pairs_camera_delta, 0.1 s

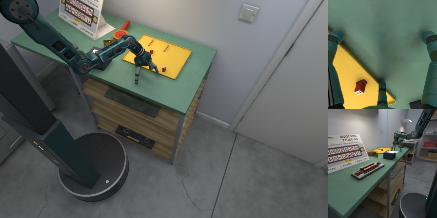R -125 -219 1253, -5 57 82, -100 4 -9, 148, tips 0 -84 152, 73 42 152, -73 42 152. Base. Camera 1836, 5 -56 -82

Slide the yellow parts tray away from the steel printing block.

position x=+8 y=-13 z=+9 rotation rx=+0.3 ry=+0.1 rz=-0.1 thumb thumb_x=+0 thumb_y=-1 thumb_z=+0 index index_x=+0 index_y=+0 index_z=+0 middle middle_x=-2 middle_y=+1 middle_z=-1 | base forward=+0 left=+0 turn_left=+0.0
